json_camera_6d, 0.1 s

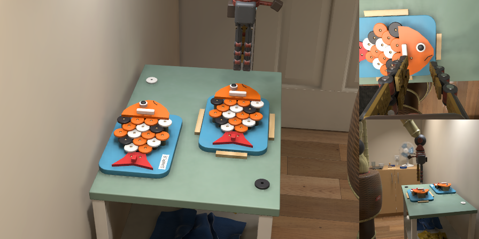R 173 -165 1579, 0 84 55, 15 -54 83, 37. Base. Camera 1669, -2 -84 -55
{"arm": {"position": [0.173, -0.165, 1.579], "rotation": [-0.989, -0.077, 0.124, 0.146, -0.545, 0.826], "gripper": 0.037}, "base": [0.000, 0.000, 0.000]}

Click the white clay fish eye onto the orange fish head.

{"arm": {"position": [0.197, -0.190, 1.549], "rotation": [-0.989, -0.076, 0.125, 0.146, -0.545, 0.826], "gripper": 0.077}, "base": [0.000, 0.000, 0.000]}
